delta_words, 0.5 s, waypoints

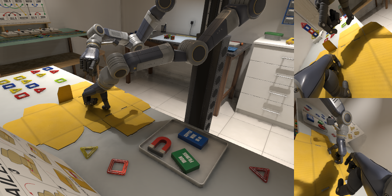R -236 322 793, -6 96 -28, 7 -28 -96, 30, tips 16 16 107, 16 78 108, 6 44 74, -10 40 66, -22 39 60. L -196 409 673, -2 100 0, 91 1 -41, 30, tips 16 -16 107, 16 -78 107, 6 -44 74, -10 -41 66, -22 -39 60. Base. Camera 1209, 1 47 88, 100 -3 0

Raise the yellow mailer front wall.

R right 95 down 39 away 56 tipnear 4 ccw 1 tipright 11t501499500m500500500r500500500l501500500 L right 3 down 15 tipaway 1 open 1t497500501i499500500m500500500r500501500l500500500 B500500500
